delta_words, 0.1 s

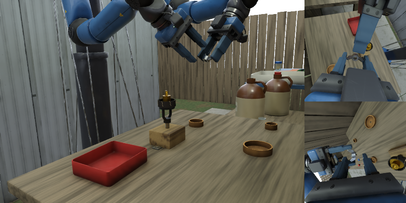R 128 7 733, 70 65 29, -60 76 -27, 45. L 169 22 750, -56 78 -26, -44 -2 90, 51. Base. Camera 303, -1 20 98, 100 4 0

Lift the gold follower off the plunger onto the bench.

R left 19 away 2 tipnear 4 ccw 1 tipleft 3 L right 21 down 2 away 18 tipright 6 close 10 B500500500
